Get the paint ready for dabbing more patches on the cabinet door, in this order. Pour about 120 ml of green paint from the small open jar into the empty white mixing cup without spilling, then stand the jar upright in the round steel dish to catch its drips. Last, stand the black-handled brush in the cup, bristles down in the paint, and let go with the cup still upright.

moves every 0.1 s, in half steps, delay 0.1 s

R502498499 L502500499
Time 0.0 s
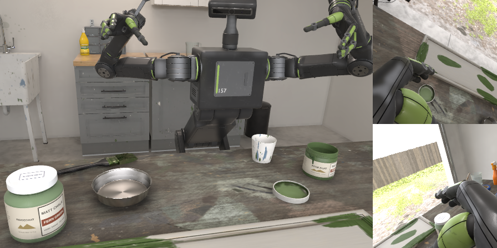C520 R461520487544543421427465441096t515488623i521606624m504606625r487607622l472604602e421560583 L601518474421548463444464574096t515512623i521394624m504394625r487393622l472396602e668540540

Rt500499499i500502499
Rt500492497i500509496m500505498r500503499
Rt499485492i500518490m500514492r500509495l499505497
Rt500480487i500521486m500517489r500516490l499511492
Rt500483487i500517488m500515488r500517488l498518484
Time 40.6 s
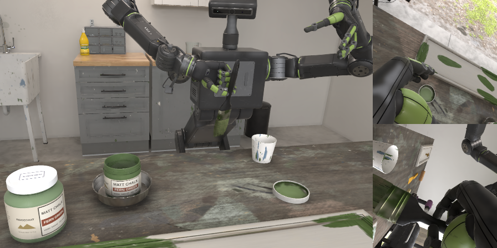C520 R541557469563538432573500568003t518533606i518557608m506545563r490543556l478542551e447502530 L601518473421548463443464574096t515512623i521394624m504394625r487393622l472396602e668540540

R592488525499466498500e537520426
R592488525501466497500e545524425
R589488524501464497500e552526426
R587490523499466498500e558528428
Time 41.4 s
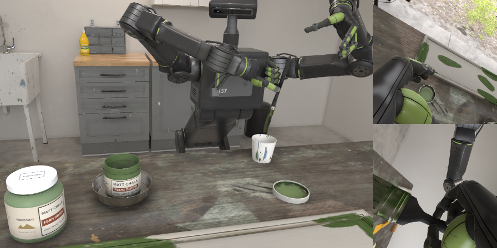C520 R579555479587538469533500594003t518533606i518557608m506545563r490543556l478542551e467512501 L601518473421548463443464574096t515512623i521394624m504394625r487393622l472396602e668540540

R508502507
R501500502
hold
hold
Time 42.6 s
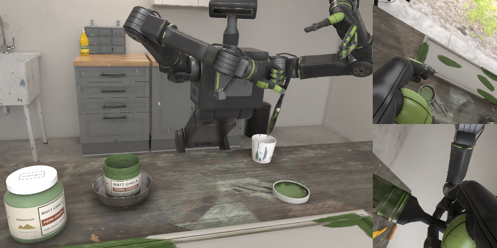C520 R582556480589538473529500596003t518533606i518557609m506545563r490543556l478542551e469514498 L601518473420548463444464574096t515512623i521394624m504394625r487393622l472396602e668540540

R489516509
R485532511
R487546510
R493558508t500505498i501493496
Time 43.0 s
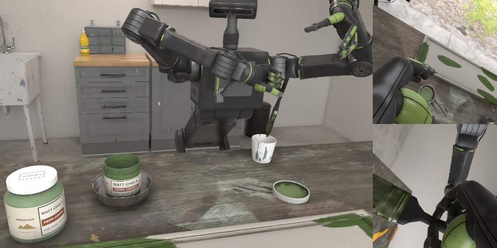C520 R581560481589538473529500596003t518533606i518557609m506545563r490543556l478542551e468516498 L601518473420548463444464574096t515512623i521394624m504394625r487393622l472396602e668540540

R497562503t500504498
R499558503t500502499i501495497
R499550503t500501499i501496497m500499501r500500501l501499501
R501538502m500499502r500499502l501499502
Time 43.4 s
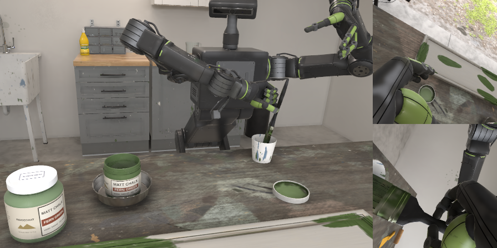C520 R580573482589538473529500596003t518533607i518557608m506545563r490543556l478542551e467523494 L601518473420548463444464574096t515512623i521394624m504394625r487393622l472396602e668540540

R504526500m500499503
R513514499r500499502l500500502
R516508497
R514504498
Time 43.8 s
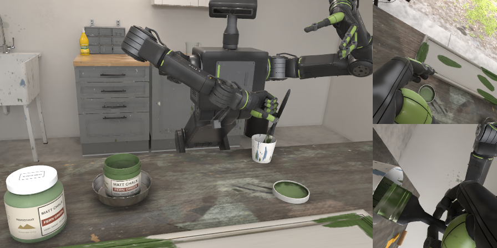C520 R581580481589538473529500596003t518533607i519557608m506544566r490542558l479541553e469527491 L601518473420548463444464574096t515512623i521394624m504394625r487393622l472396602e668540540

R510502498
hold
hold
hold
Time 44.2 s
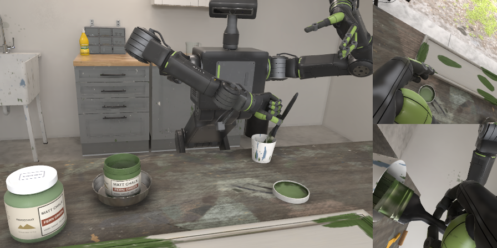C520 R584581480589538473529500596003t518533607i519558608m506544566r490542559l478541554e471528490 L601518473420548463444464574096t515512623i521394624m504394625r487393622l472396602e668540540

hold
Ri500497498
Rt500501500i500499500
Rt500498500i500501500
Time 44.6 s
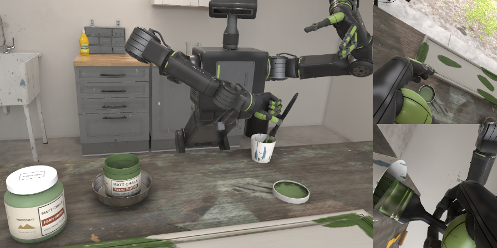C520 R584581481589538473529500596003t518533607i518558608m506544566r490542559l478541554e471528490 L601518473420548463444464574096t515512623i521394624m504394625r487393622l472396602e668540540

Rt500496500i500503500
Rt500493500i500508499m500500501r500500501
Rt499491500i499512499m500499504r500500502l500500502
Rt499495500i499508500m500500506
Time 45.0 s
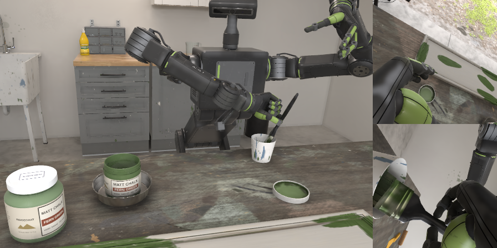C520 R584581480589538473529500596009t518529607i518561608m506544566r490542559l478541554e471528490 L601518473420548463444464574096t515512623i521394624m504394625r487393622l472396602e668540540

Rm500500506r500500502l501498503
Rt499499500i499502500r500500502l501498503
R493496503t500499500m500500502r500500502
R485492507t499495500i499505500m500500501r500500502l500500502
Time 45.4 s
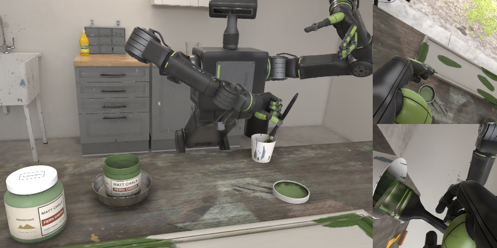C520 R584581480589538473529500596018t517524607i517570608m506544573r490541562l479539557e471528490 L601518473420548463444464574096t515512623i521394624m504394625r487393622l472396602e668540540

R472484510r500500502l500500502
R460478513t499495500i499506500
R446470517t500496500r500499501
R436464520t499495502i499505502r500499501
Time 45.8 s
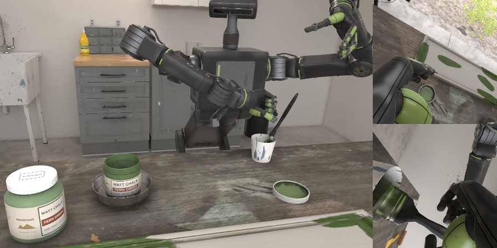C520 R578578482589538473529500596025t516519607i516575608m506544574r490541564l479539559e466526493 L601518473420548463444464574096t515512623i521394624m504394625r487393622l472396602e668540540

R435462520t500497502
R441466520t499497502r500500501
R456474515i500501501r500500501
R474484510
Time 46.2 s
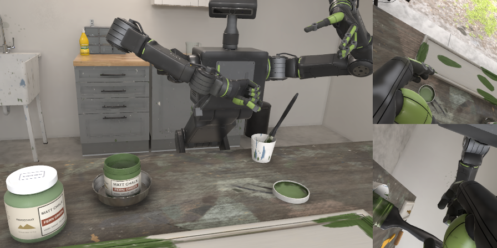C520 R565571486589537473529500596032t515514609i515580610m506544574r490540565l479539560e454522503 L601518473420548463444464574096t515512623i521394624m504394625r487393622l472396602e668540540

hold
R498498501
R500498500
hold
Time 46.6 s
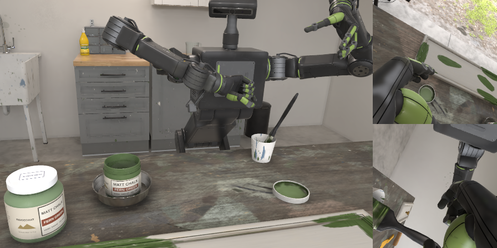C520 R561569487589538473529500596034t515513609i515580610m506544574r490540566l479539560e451521505 L601518473420548463444464574096t515512623i521394624m504394625r487393622l472396602e668540540

hold
hold
hold
hold
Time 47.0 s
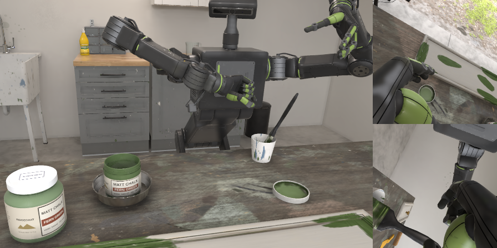C520 R561569487589538473529500596034t515513609i515580610m506544574r490540566l479539560e451521505 L601518473420548463444464574096t515512623i521394624m504394625r487393622l472396602e668540540

hold
hold
hold
hold
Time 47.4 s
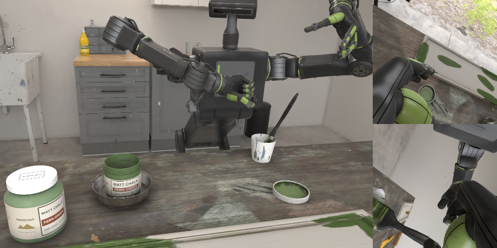C520 R561569487589538473529500596034t515513609i515580610m506544574r490540566l479539560e451521505 L601518473420548463444464574096t515512623i521394624m504394625r487393622l472396602e668540540

hold
hold
hold
hold
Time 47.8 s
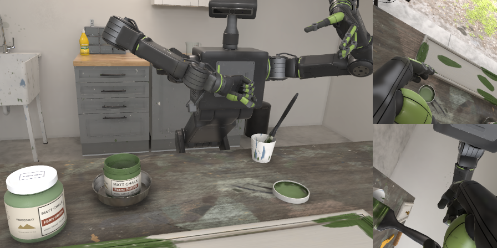C520 R561569487589538473529500596034t515513609i515580610m506544574r490540566l479539560e451521505 L601518473420548463444464574096t515512623i521394624m504394625r487393622l472396602e668540540

hold
hold
hold
hold
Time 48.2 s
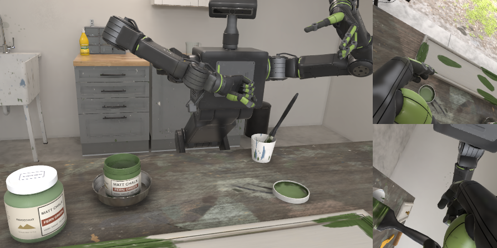C520 R561569487589538473529500596034t515513609i515580610m506544574r490540566l479539560e451521505 L601518473420548463444464574096t515512623i521394624m504394625r487393622l472396602e668540540

done
